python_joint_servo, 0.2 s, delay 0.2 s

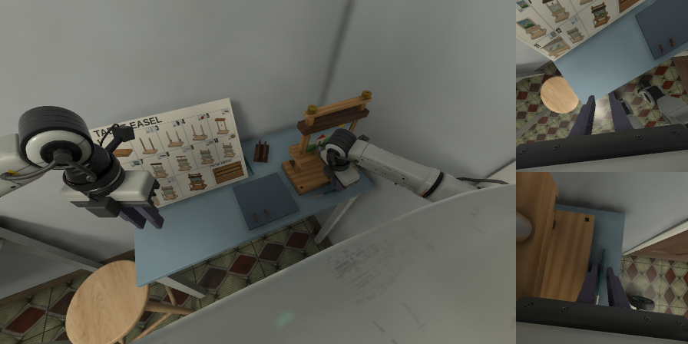R joints 14 52 -29 100 -145 95 117, 388 -448 754, -1 -33 -94, -100 2 0, 20. L joints 75 37 -78 113 -100 97 52, 401 129 927, 0 0 -100, -38 -92 0, 30. Torso joints 391. Base. Head -23 53. Camera 139 -29 1352, 56 -24 -80, -39 -92 0
right.servo_j([0.239, 0.914, -0.511, 1.753, -2.532, 1.663, 2.037])
right.gripper.move(0.020)
left.servo_j([1.310, 0.642, -1.368, 1.974, -1.746, 1.693, 0.907])
left.gripper.move(0.030)
torso.move(0.391)
base.move(0.000, 0.000, 0.000)
head.move(-0.400, 0.919)

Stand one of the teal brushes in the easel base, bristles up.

right.servo_j([0.225, 0.897, -0.526, 1.712, -2.551, 1.609, 2.025])
